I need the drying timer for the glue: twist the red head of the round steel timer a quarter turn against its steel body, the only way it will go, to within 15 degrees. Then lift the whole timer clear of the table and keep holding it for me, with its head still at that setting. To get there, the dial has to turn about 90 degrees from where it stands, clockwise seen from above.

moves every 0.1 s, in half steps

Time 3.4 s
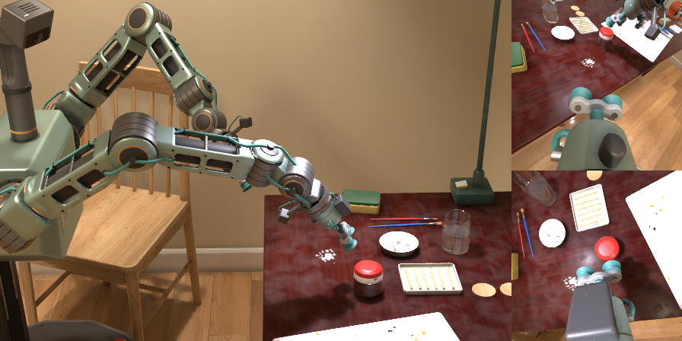C528 R545746635559581503504501400040e437681629 L495740690557558443430498428040e428669778

R512526500478474499500 L497512483494494497500
R506516499487484501500 L498508489
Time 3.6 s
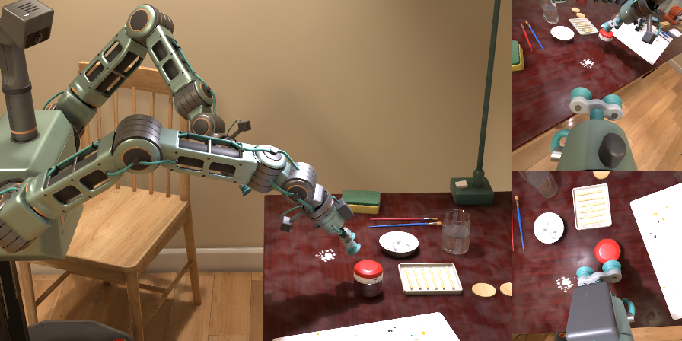C528 R546749635559581502512494401040e439683631 L494741688559557443432497427040e429670776

R502506499496492500500
hold
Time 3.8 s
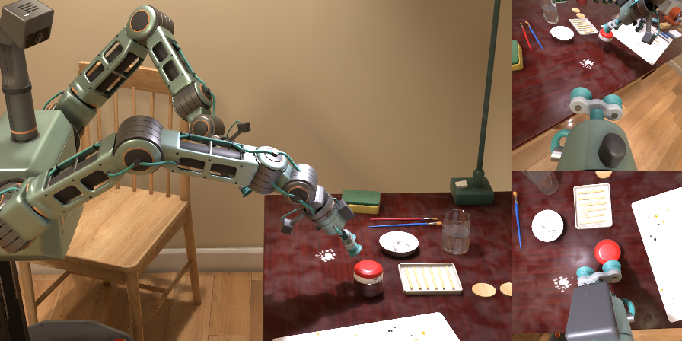C528 R546749635559581503515493401040e439684631 L494742688559557443432497427040e430670775

hold
R500500500498502501500
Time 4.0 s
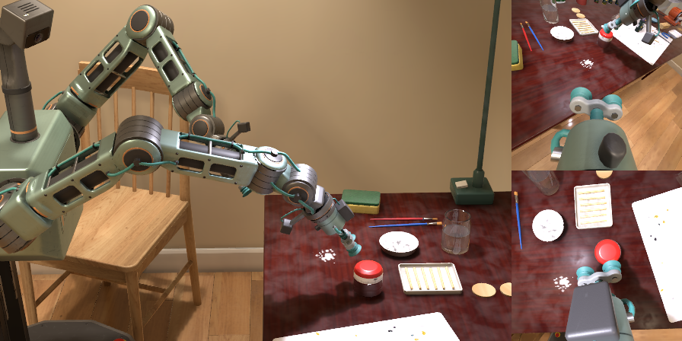C528 R546749635559581503514493401040e439683631 L494742688559557443432497427040e430670775

R505506501494502510500 L500500500
R510514506490504519460
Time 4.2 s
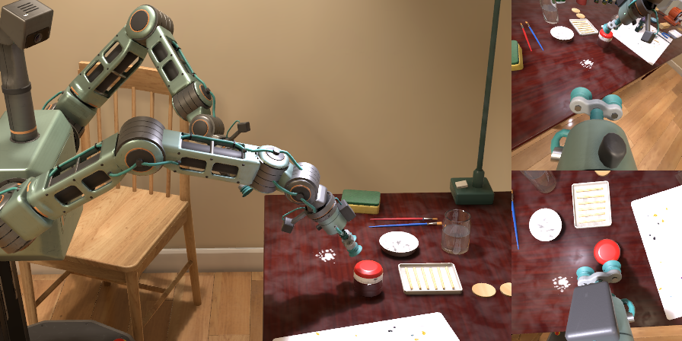C528 R547750635555584500514491401040e440685632 L494741688559557443432497427040e430670775

R514522508488504528500
R514526508487504529500
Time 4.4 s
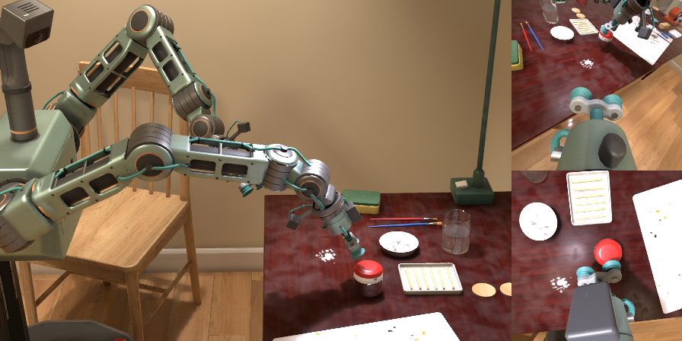C528 R548752636546589496514488402000e444690637 L494742688559557443432497427040e430670775

R510530506488504528500
R508532502489504525500
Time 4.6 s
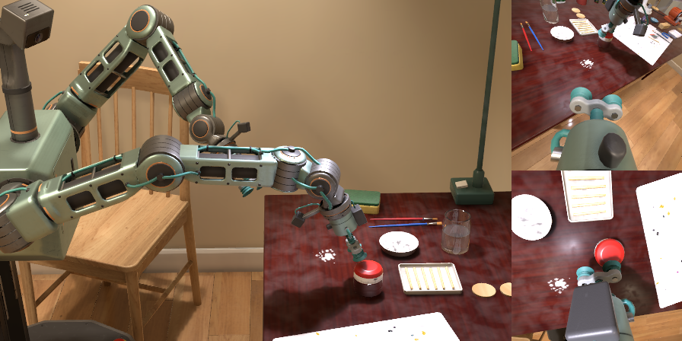C528 R549754636539592492513486402000e448699641 L494742688559557443432497427040e430670775

R505530501493502516500
R504526502
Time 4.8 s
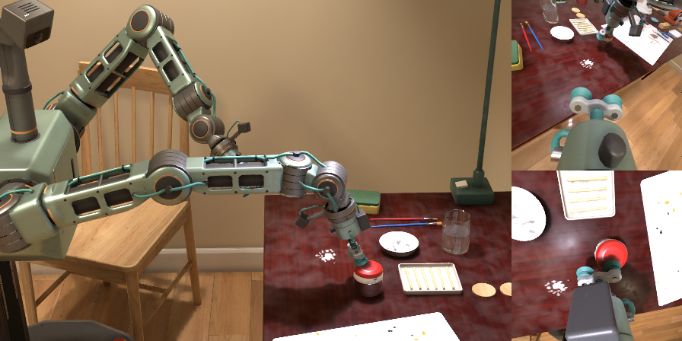C528 R550758636533594489514484402000e451708643 L495742688559557443432497427040e430670775

R502518499
R502516499
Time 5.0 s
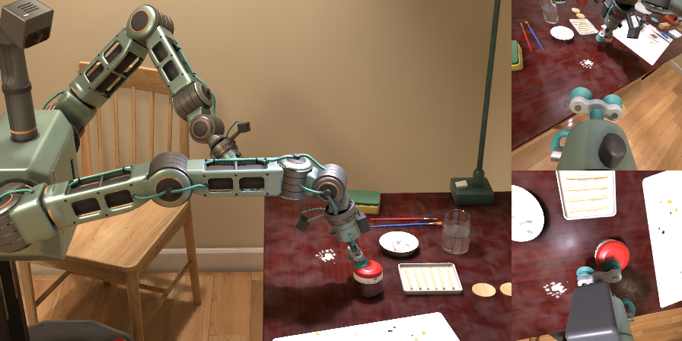C528 R550760636533594489513484402000e451710643 L494741688559557443432497427040e430670775

R503512498
hold
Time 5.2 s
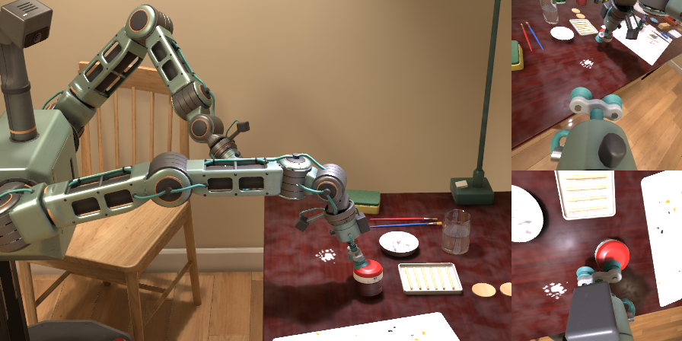C528 R550760636533594487513482402000e451711644 L494741688559556443432497427040e430670775

R503512498
hold
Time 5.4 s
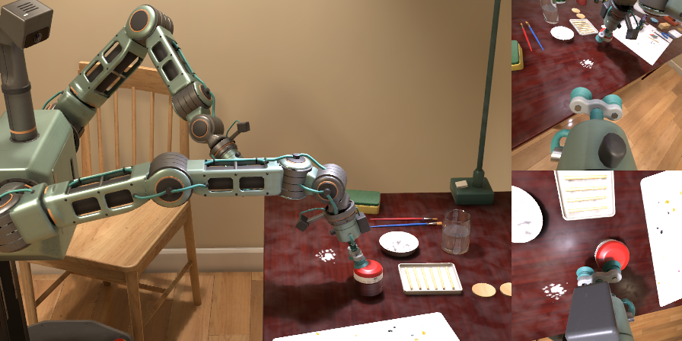C528 R550760637533593487513482403000e451711644 L494741688559556443432497427040e430670775

hold
R495500503 L503504489496494500500
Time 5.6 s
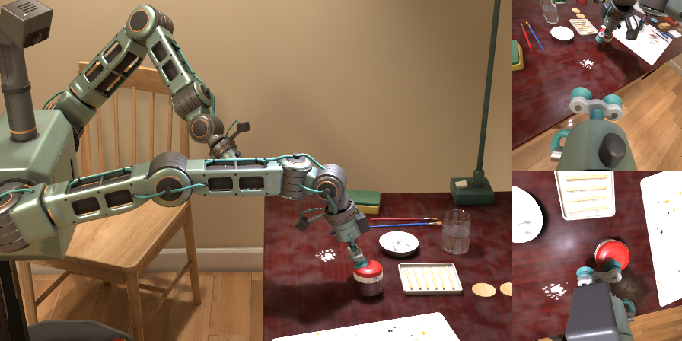C528 R550760637533593487513481403000e451711644 L494741688559556443432497427040e430670775

R485490511 L504510479490490499500
R466480522506498503500 L503516466483484498500
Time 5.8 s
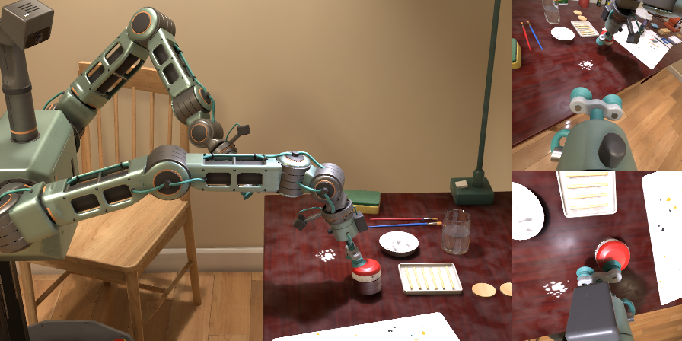C528 R549760637533594487513482402000e450706645 L495742686561555443435495425040e431671774

R447472536506498506500 L502520460479482496500
R435474543507498508500 L501522453474480495500
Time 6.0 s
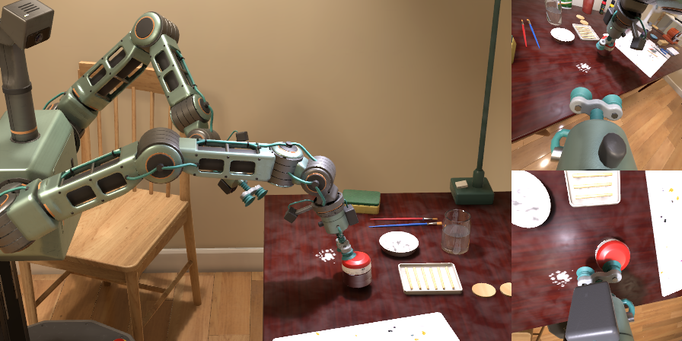C528 R542756642531594487513483402000e447697646 L495745681567548443441488420040e433673770

R433484544507498508500 L500528449472478496500e536540454
R435492543507498508500 L502532448472480496500e544556460
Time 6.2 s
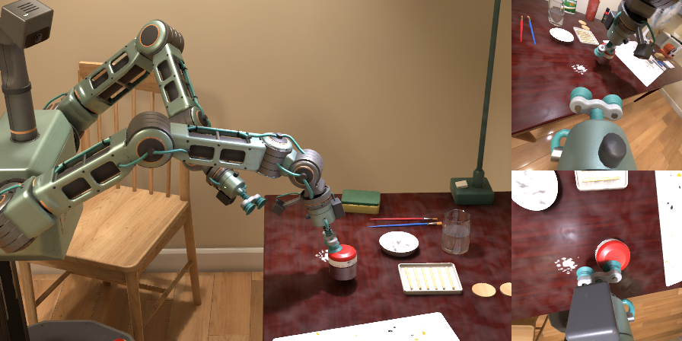C528 R537755645530595488513483402000e442688647 L495747677571543444446482418040e437677765

R435496543507498508500 L502532448471482494500e550572466
R433498544507498508500 L502532452469482495500e551582473
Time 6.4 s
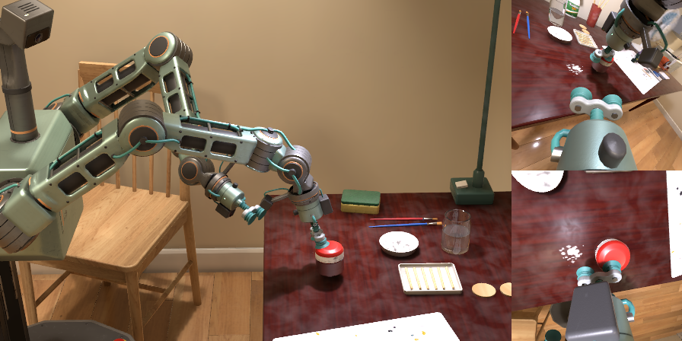C528 R528755651528595488514484402000e438682648 L496751670576534445452473417040e442684762

R434502545508498509500 L502532452469484495500e548588475
R436506544508498509500 L504532456469486495500e541588479
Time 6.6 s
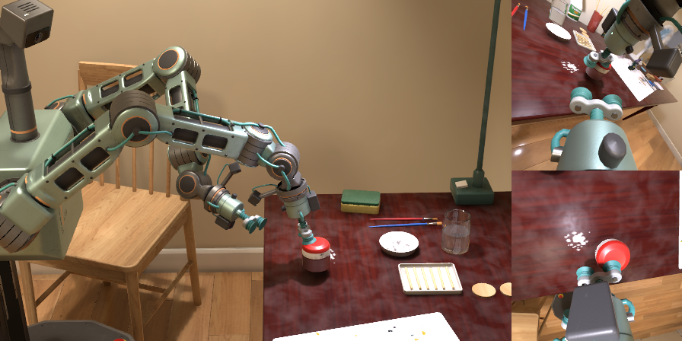C528 R521755655526596489514485402000e435677649 L496755665580527446456464418040e447693759

R438512541507498508500 L507532461468486493500e535590480
R447516536506498506500 L510528469469488495500e528582484
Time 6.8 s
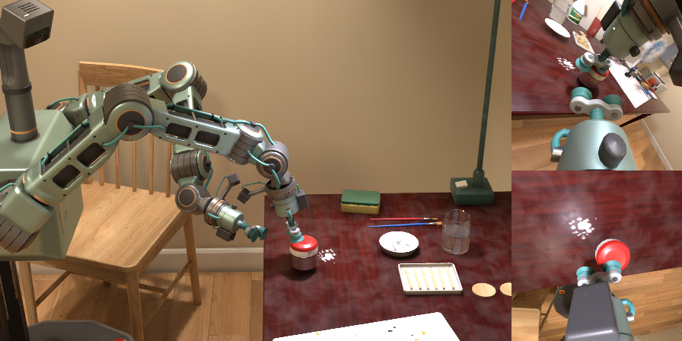C528 R515757659524597490514486402000e432674650 L497758661583520447460456420040e451702757

R458520527507498505500 L512526477472490496500e519564484
R475520517507498505500 L512520484476494495500e511542482
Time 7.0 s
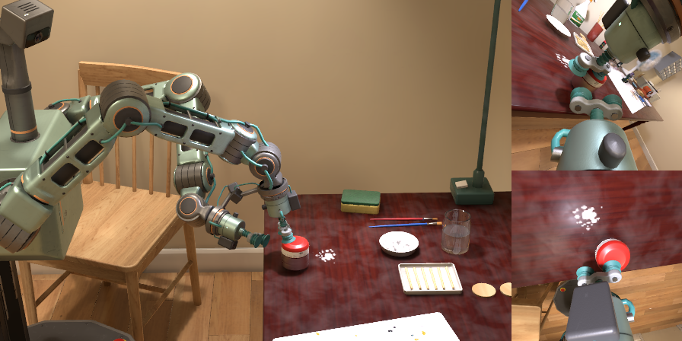C528 R511759662523597490515487402000e430672651 L499760659585514449462449423040e453710755

R488516507 L510514489481496495500e505528485
R495512503 L506506494489498497500e501512490
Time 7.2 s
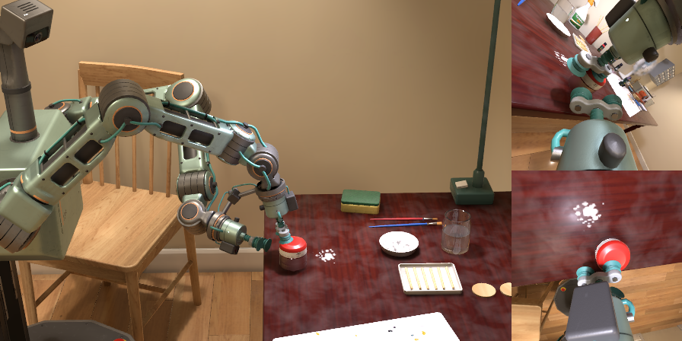C528 R510759662523597490514487402000e430672651 L499761658586509449462445426040e453713754

hold
L500500500
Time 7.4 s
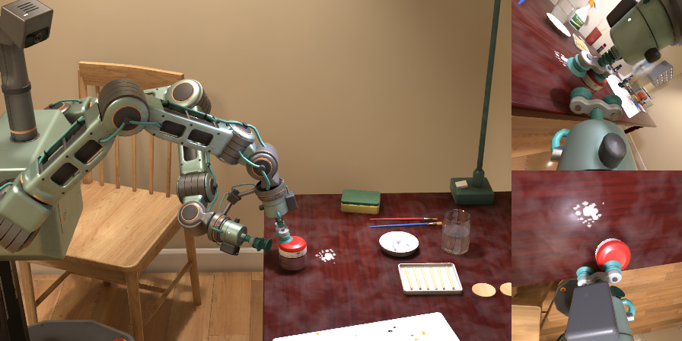C528 R510760662523597490514486402000e430672651 L499761658586509449462444426040e453713753

hold
L502502499
L510508494499500498500
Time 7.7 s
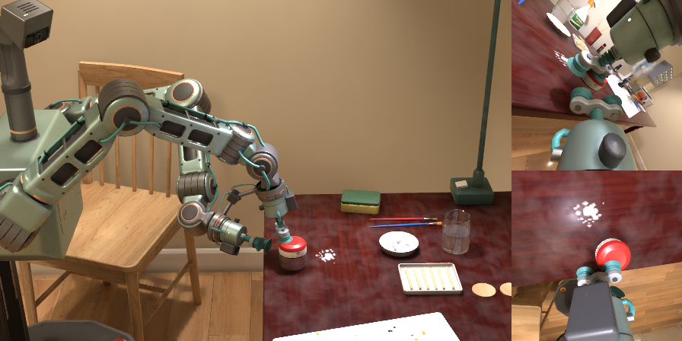C528 R510760662523597490514486402000e430672651 L499761658586509449462444426040e453713753

L517514490497500495460e500510484
L523516489496500493500e499514475
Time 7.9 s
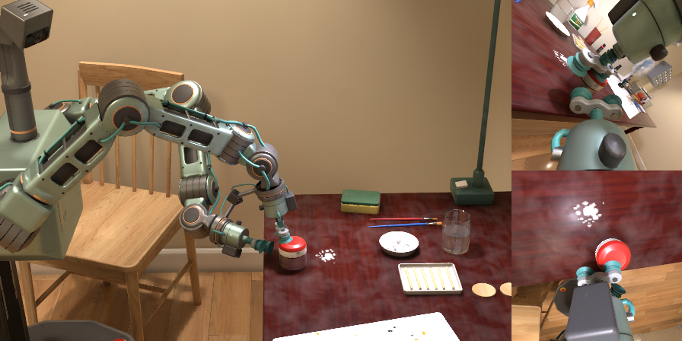C528 R510760662523597490514486402000e430672651 L500762658586508449461444426040e453714751

L523514489496500493500e501516481
L519508489e501516486
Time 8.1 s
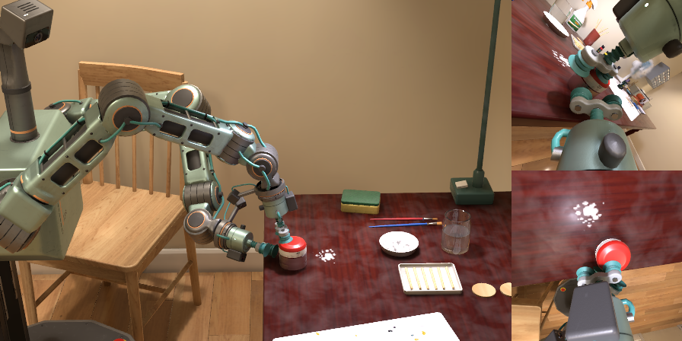C528 R510760662523597490514486402000e430672651 L503764656586504449459444427000e453716749

L514506492e502518496
L512502493e503516501
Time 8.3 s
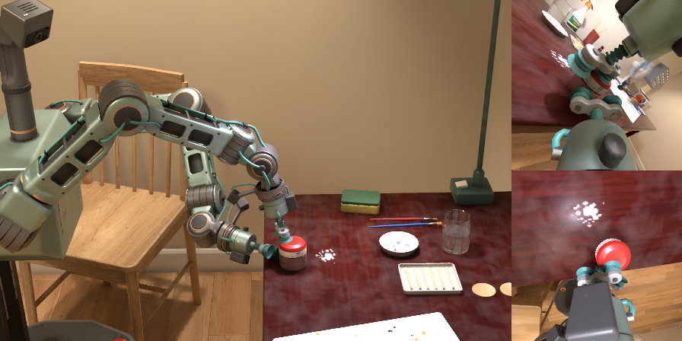C528 R510760662523597490514486402000e430672651 L505765655586503449459444428000e454717748

L509502495e503514505
Le502510503
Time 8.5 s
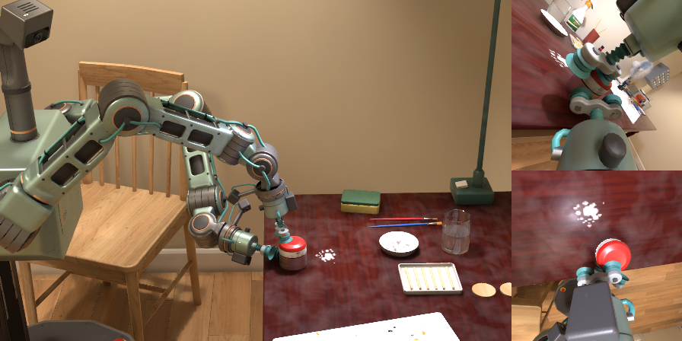C528 R510760662523597490514486402000e430672651 L506765654586503449459444428000e454719749

hold
hold
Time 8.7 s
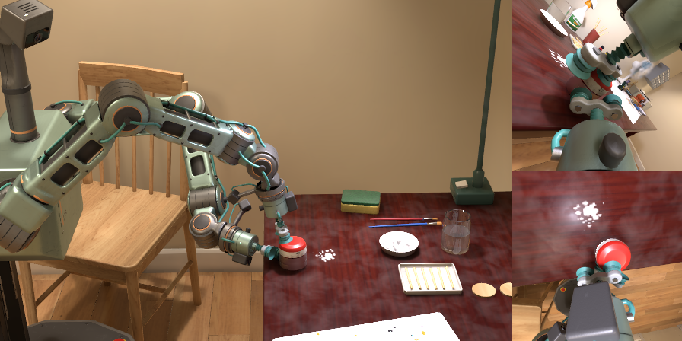C528 R510760662523597490514486402000e430672651 L506765654586503449459445428000e454720749

hold
L503502498497500499500
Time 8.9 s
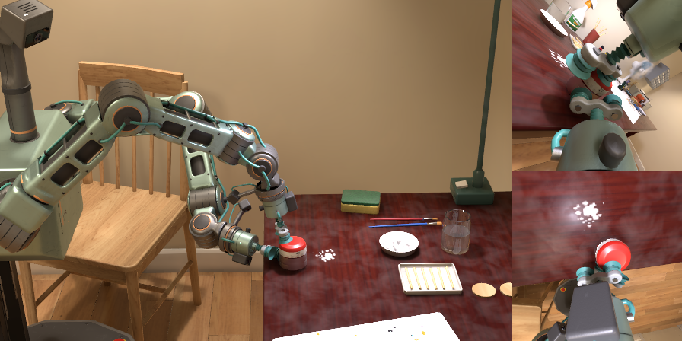C528 R510760662523597490514486402000e430672651 L506765654586503449459444428000e454720749

L505500497496500498500e501508497
Le501508497
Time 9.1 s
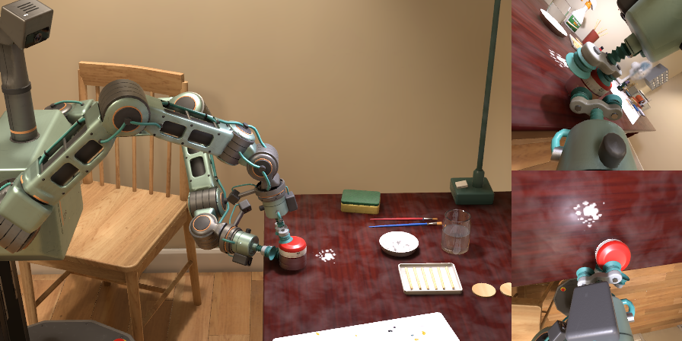C528 R510760662523597490515487402000e430672651 L506765654586502449459444428000e454720749

L504500500499502498500
hold
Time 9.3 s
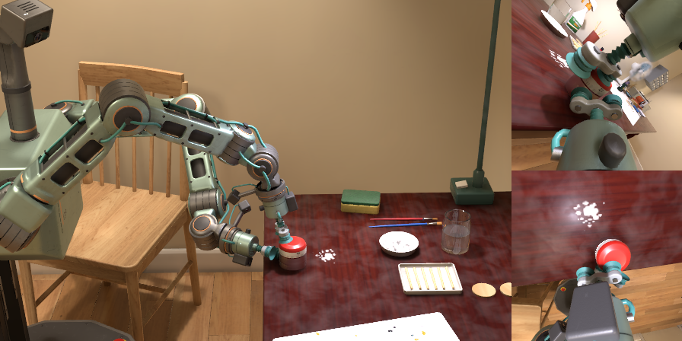C528 R510760662523597490515487402000e430672651 L506765654587502450459444428000e454721748

hold
R500510500505502504500
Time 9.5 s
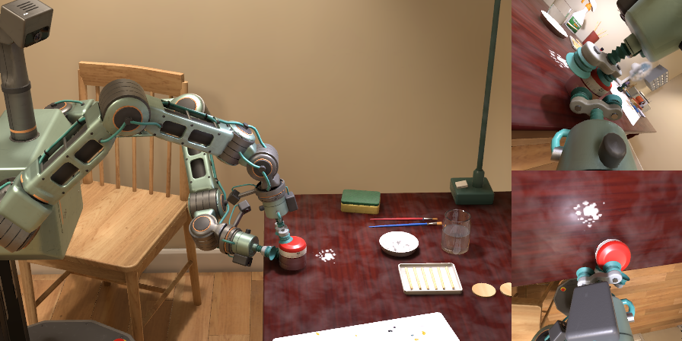C528 R510760662523597490515487402000e430672651 L506765654587501450459444428000e454721748

R504512502506516503500
R506514503506530503500
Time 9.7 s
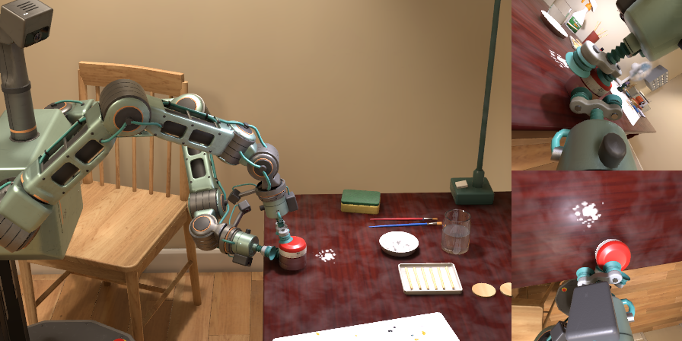C528 R511760663523597489510487401000e431672651 L506765654587501450459444428000e454721748

R509516504506538503500
R511516503506538503500
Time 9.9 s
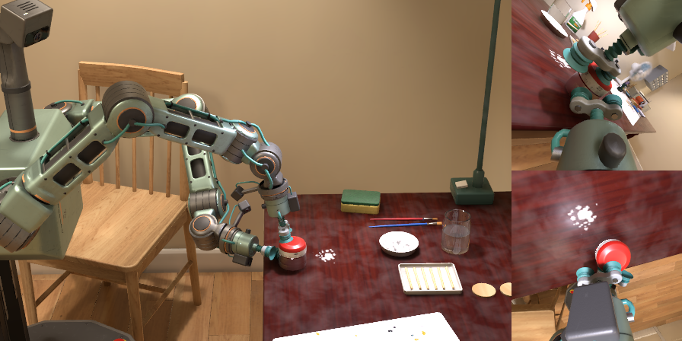C528 R512760663521597486496487401000e432674653 L506765654587502450459443428000e454721749

R511516503508538502500
R510516501507540500500
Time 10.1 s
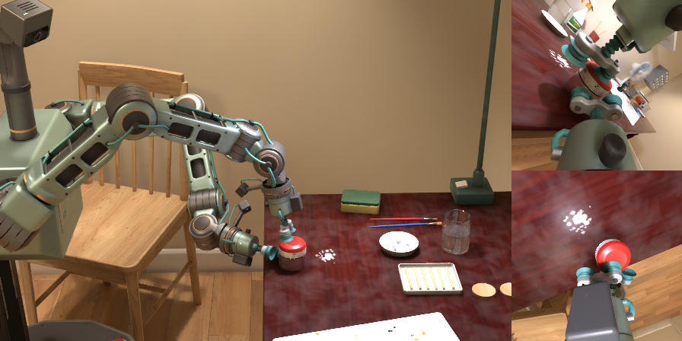C528 R513760663519597484483487402000e433676654 L506765654587502450460443428000e454721749

R512516500507540500500
R512518500507540500500
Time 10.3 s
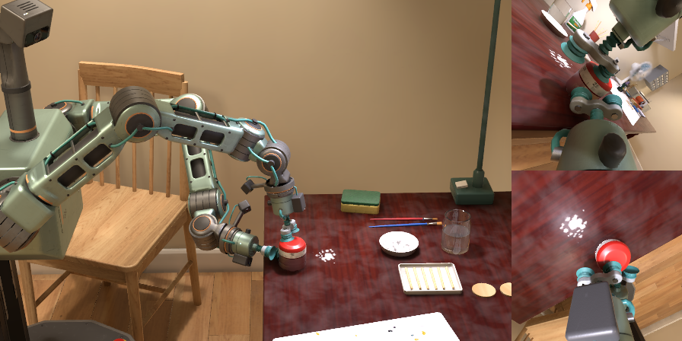C528 R514760663517597481469487406000e435678656 L506765654587502450460443428000e454721749

R511516498507540500500
R511516498507540500500
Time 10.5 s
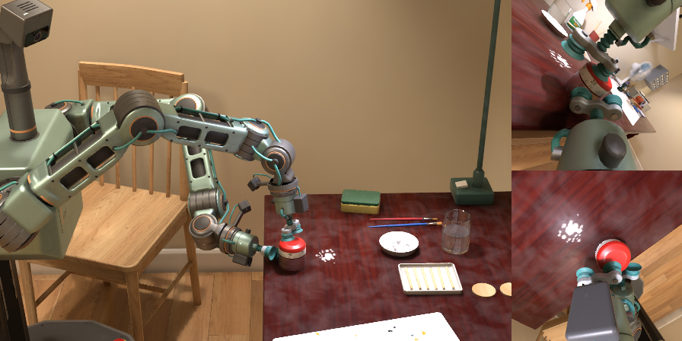C528 R515760663514597479456487411000e436681658 L506765654587502450460443428000e454721749

R510516497507540500500
R510516497506538499500
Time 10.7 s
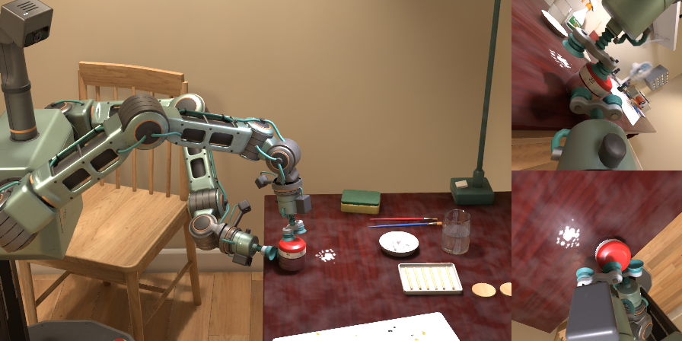C528 R517760663510597477443487419000e438684659 L506765654587502450460443428000e454721749

R510516494506540499500
R510518494507542496500
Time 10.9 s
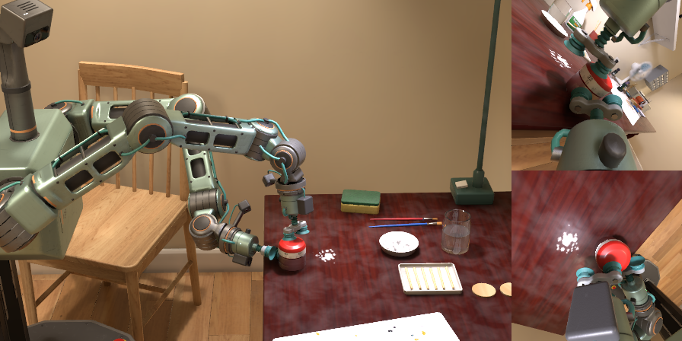C528 R518760663507597476433487427000e440688661 L506765654587502450460444428000e454721749

R510516494507542496500
R509518492505540497500
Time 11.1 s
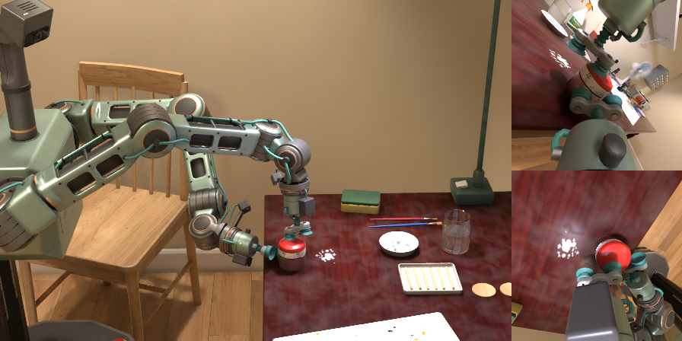C528 R518760662505597476425487435000e441691662 L506765654587502450460444428000e454721749

R509518492505540497500
R508518490504540495500
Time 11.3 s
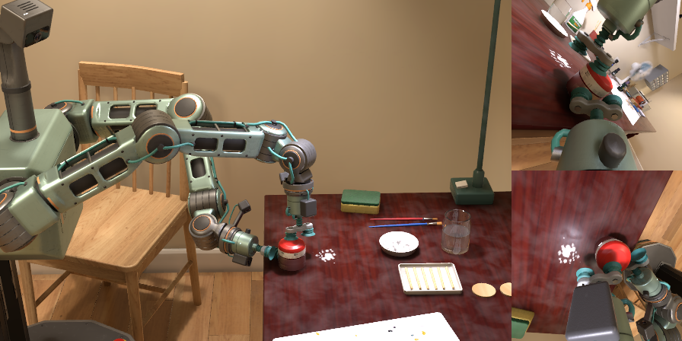C528 R520760662500597475415487449000e443696664 L506765654586502450460444428000e454721749

R508516490504542495500
R508518490504542495500 L506500499
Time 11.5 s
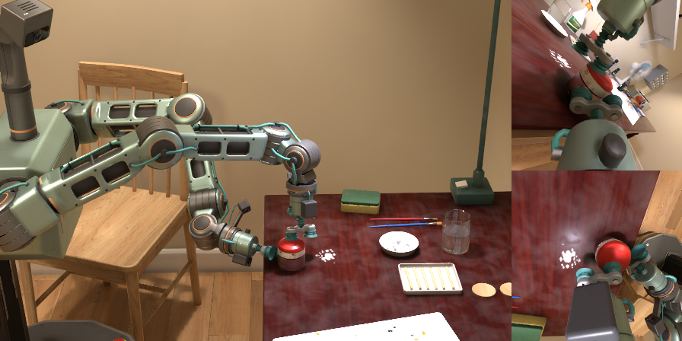C528 R520760661496597476408487462000e445700665 L506765654586502450459444428000e454721749

R508518490504542495500
R507518492503540494500
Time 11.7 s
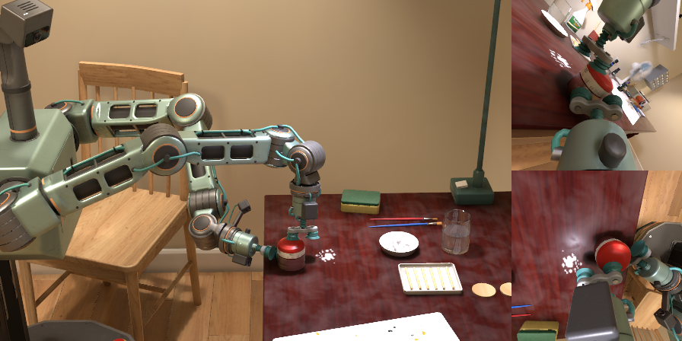C528 R521760660494597476405487472000e446704665 L506765654586502450459444428000e454721749

R506516494503524494500
hold
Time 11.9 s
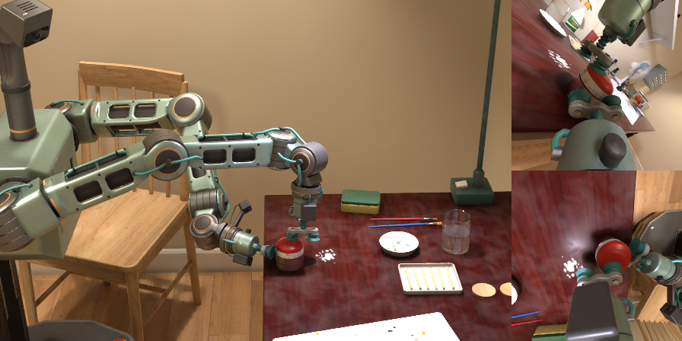C528 R521760659491597477402487485000e447706665 L506765654586501449458444429000e454721748

R503500501500498500500 L503502501500500500500
L502502499
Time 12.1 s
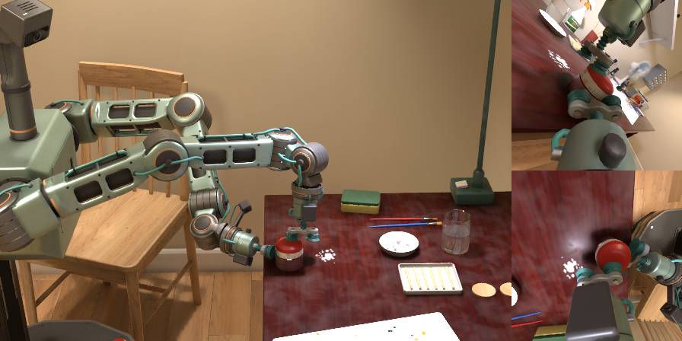C528 R521760659489597477402486486000e447707665 L506765654586501449458444429000e454721748

hold
hold
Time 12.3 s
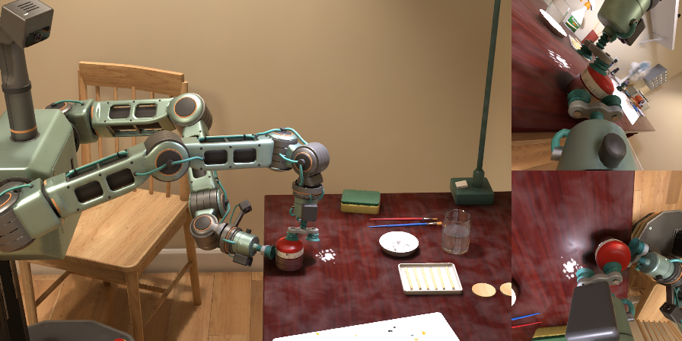C528 R521760659489597477402485486000e447707665 L506765654586501449458444429000e454721749

R503500501
L498500501500500500540
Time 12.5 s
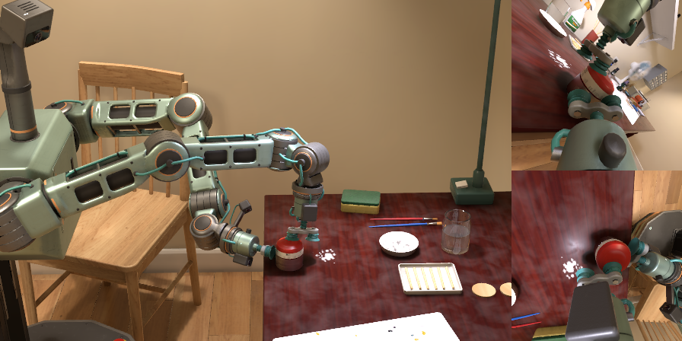C528 R521760659489597477402485486000e447707665 L506765654586501449458444429000e454721749

L490500503
L486500504e501504506
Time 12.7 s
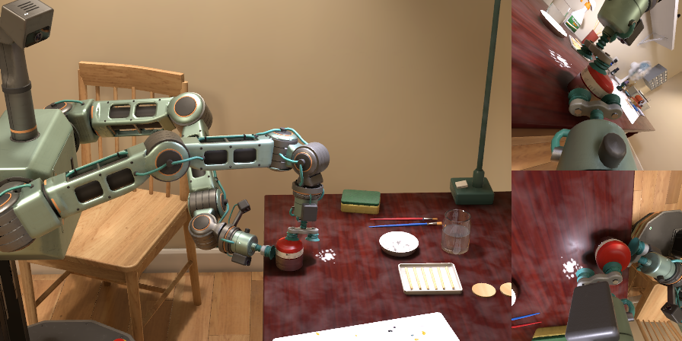C528 R521760659489597477402485486000e447707665 L505765655586501449458444428040e454720749

L489500497500500500483e501508502
L496502493e500506496
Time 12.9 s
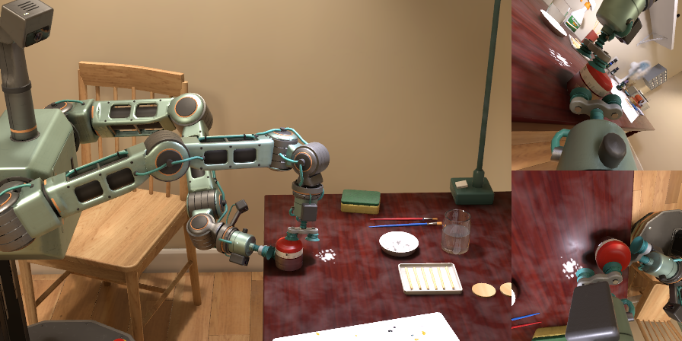C528 R521760659488597477402485486000e447707665 L504765654586501449458444428040e454721749

L502502492e499504494
L507500492e501508497
